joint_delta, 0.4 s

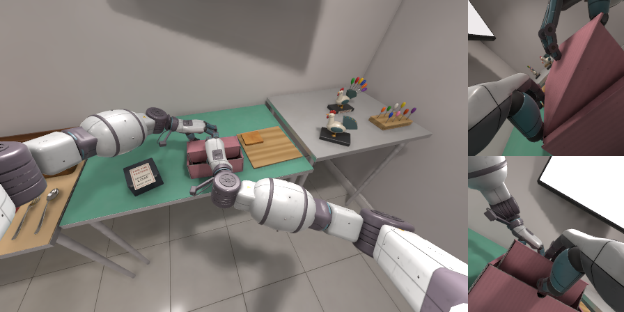R joints 60 31 -66 116 -34 -71 78, 732 0 127, 73 2 -68, 68 1 73, 40, tips 21 27 153, 29 88 155, 6 88 154. L joints 98 30 -96 62 -27 42 79, 876 28 67, 24 -40 -88, 1 91 -41, 49, tips 21 -23 153, 30 -93 154, 6 -93 155. Torso joints 473. Base. Head -8 46. Camera 198 -11 636, 69 -10 -72, -14 -99 0

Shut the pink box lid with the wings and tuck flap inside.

R530500515518642458439503t500499500i501501500m500501500 L493502507501503500489502t501502500i500500501m500500500 B500500500 E500500
